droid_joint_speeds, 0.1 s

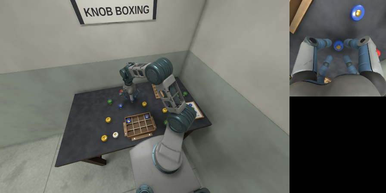R joints 42 -72 34 91 1 55 31, 560 93 85, 0 -1 -100, 100 -6 0, 54, tips 0 -36 158, 36 0 157, 0 37 158, -37 0 158. Torso joints 573. Base. Camera 14 141 740, 61 -19 -77, -30 -95 0

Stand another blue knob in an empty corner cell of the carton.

[0.05, -0.05, 0.09, -0.13, 0.01, 0.06, 0.00, 0.66, 0.000, 0.000, 0.000, 0.000, 0.000, 0.000, 0.000, 0.000, 0.000, 0.000, 0.000, 0.000, -0.011, 0.000, 0.000, 0.00]
